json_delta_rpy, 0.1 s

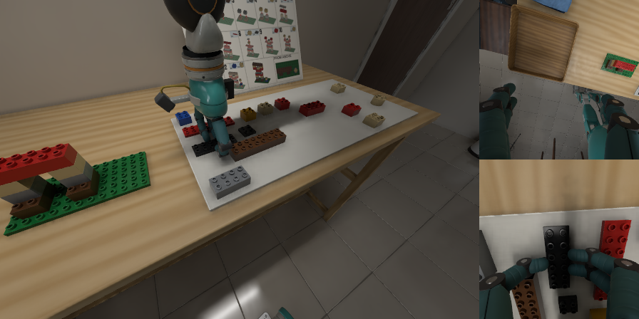R 412 -179 768, 1 0 -100, 98 -20 1, 25, tips 0 -23 129, 12 20 130, -12 20 130. L 440 400 1124, 0 0 -100, 0 -100 0, 126, tips 0 75 145, 12 -74 147, -12 -74 147. Base. Head -39 46. Camera 169 -51 1000, 54 -44 -72, -63 -78 0

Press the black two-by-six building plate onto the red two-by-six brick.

{"right": {"position": {"x": -0.2, "y": -0.1, "z": 7.0}, "grip": 0.08}}
